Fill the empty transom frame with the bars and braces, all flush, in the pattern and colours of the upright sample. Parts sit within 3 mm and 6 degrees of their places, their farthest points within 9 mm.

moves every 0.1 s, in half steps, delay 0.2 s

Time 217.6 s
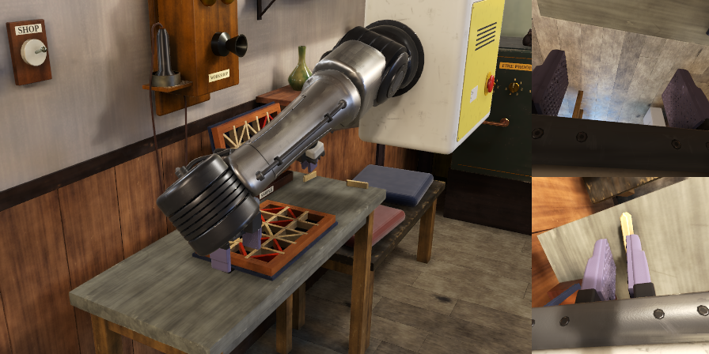C521 R536660690514588545575521437019e608600658 L486638499501600501552499585094e481576418

R509512508
R507518505
R503524503
R500518500
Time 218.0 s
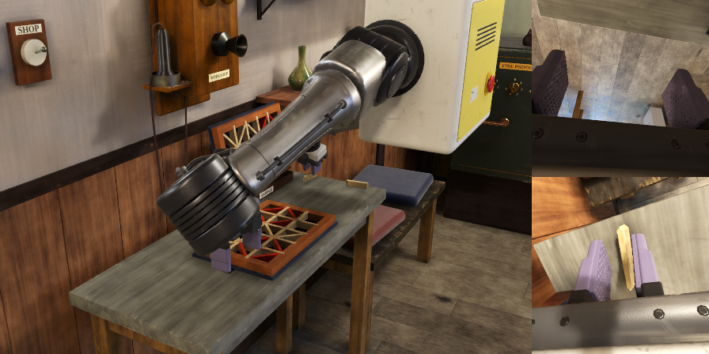C521 R538663692514588545575521437024e609600657 L486638499501600501552499585094e481576418

R499506499
hold
hold
R500500500500500500476
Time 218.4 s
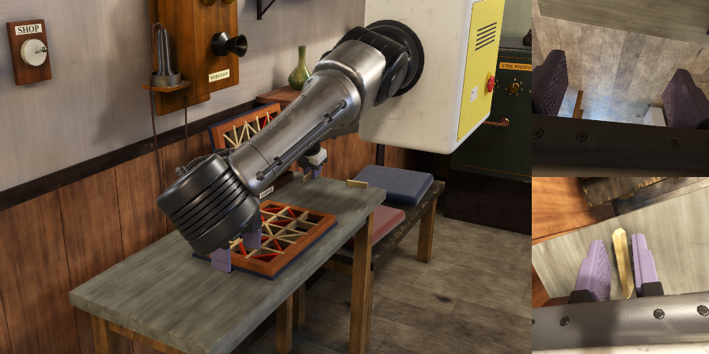C521 R538666692514588545575521437024e609601657 L486638499501600501552499585094e481576418

hold
hold
hold
hold
hold
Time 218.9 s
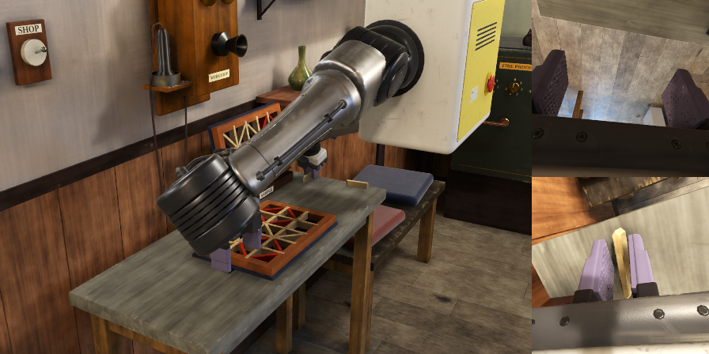C521 R538666692514588545575521437014e609601657 L486638499501600501552499585094e481576418

hold
hold
R500470500e508482515
R500442494500498500500
R496438474499492499500
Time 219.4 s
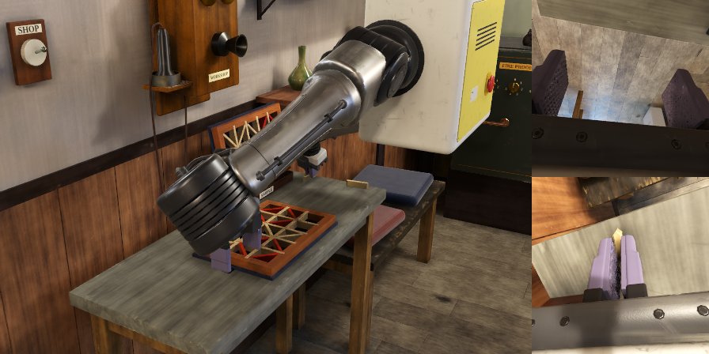C521 R538666692514588545575521437007e609601657 L486638499501600501552499585094e481576418

R491454444499484496500
R485476411499476493500
R482490393499472493500
R481498386499472493500e488518487
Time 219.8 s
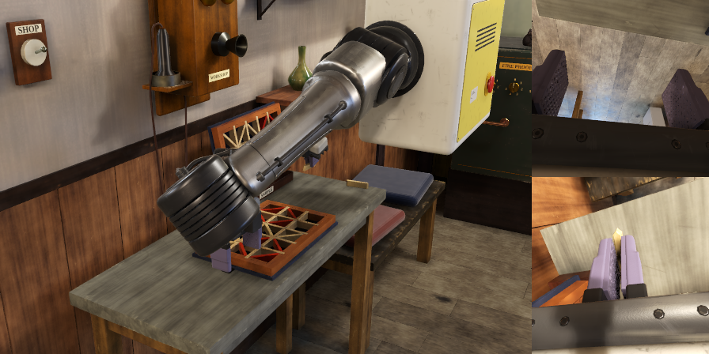C521 R537654686512588546579520442007e612597660 L486638499501600501552499585094e481576418

R481500388499472493500e481520485
R480500387499472493500e476526482
R481500386499472493500e470532478
R480500387499472493500e466534474
